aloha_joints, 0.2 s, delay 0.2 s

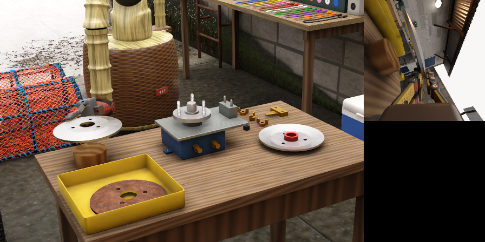R joints 54 31 82 64 -2 -99 -75, 415 -519 105, 60 -78 20, -33 -1 95, 6. Torso joints 264. Base. Camera 1846 -1271 727, -71 59 -37, 65 76 -4
[0.950, 0.538, 1.428, 1.119, -0.036, -1.722, -1.301, 0.05, 0.264, 0.000, 0.000, 0.000]

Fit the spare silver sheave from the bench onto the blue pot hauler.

[0.831, 0.337, 1.452, 1.281, 0.087, -1.736, -1.279, 0.00, 0.264, 0.000, 0.000, 0.000]
